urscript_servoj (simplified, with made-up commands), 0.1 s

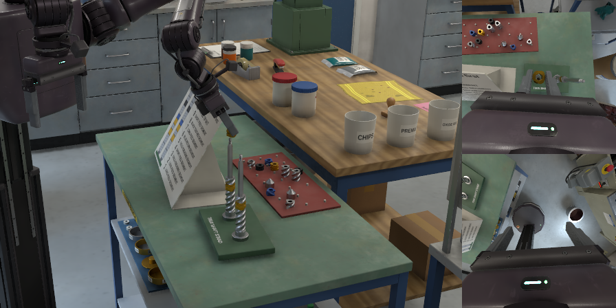R joints -20 142 48 117 -77 49 155, 396 -200 468, 0 0 -100, 0 -100 0, 110. L joints 127 48 -132 125 -80 -14 29, 461 305 287, 34 37 -86, 74 -67 0, 26. Torso joints 829. Base. Camera 1398 -1026 924, -53 75 -40, 82 58 0
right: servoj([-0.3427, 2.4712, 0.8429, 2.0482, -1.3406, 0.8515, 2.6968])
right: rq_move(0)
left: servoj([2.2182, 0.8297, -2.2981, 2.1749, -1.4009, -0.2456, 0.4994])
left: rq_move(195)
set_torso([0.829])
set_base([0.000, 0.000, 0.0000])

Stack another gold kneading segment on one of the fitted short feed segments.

right: servoj([-0.3427, 2.4723, 0.8428, 2.0467, -1.3410, 0.8524, 2.6960])
left: servoj([2.2287, 0.8064, -2.3236, 2.1823, -1.3803, -0.2397, 0.5216])
left: rq_move(218)
set_base([0.000, 0.000, -0.0001])
